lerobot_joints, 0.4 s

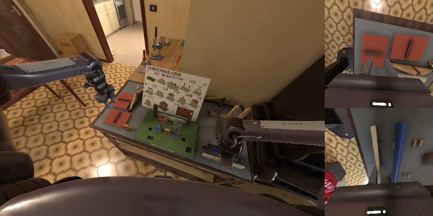R joints 95 57 -134 126 -70 -22 81, 285 -308 41, -7 -25 -97, 97 -25 0, 7. L joints 106 49 -124 79 -70 14 20, 544 360 143, 0 0 -100, 99 -17 0, 36. Torso joints 831. Base. Head 4 52. Camera 131 6 674, 61 5 -79, 7 -100 0
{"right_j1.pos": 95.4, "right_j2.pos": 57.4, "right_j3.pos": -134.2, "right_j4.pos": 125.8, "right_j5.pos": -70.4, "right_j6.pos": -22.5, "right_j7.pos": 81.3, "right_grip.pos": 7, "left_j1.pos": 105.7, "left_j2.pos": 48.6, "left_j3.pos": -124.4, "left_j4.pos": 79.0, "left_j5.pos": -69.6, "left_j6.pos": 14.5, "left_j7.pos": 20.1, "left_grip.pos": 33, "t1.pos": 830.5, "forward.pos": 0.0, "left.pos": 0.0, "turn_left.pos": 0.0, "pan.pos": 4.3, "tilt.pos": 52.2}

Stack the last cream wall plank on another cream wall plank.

{"right_j1.pos": 97.2, "right_j2.pos": 58.2, "right_j3.pos": -133.3, "right_j4.pos": 127.5, "right_j5.pos": -72.6, "right_j6.pos": -21.2, "right_j7.pos": 82.3, "right_grip.pos": 0, "left_j1.pos": 105.7, "left_j2.pos": 48.7, "left_j3.pos": -124.4, "left_j4.pos": 79.0, "left_j5.pos": -69.6, "left_j6.pos": 14.5, "left_j7.pos": 20.1, "left_grip.pos": 33, "t1.pos": 830.6, "forward.pos": 0.0, "left.pos": 0.0, "turn_left.pos": 0.0, "pan.pos": 4.3, "tilt.pos": 52.2}
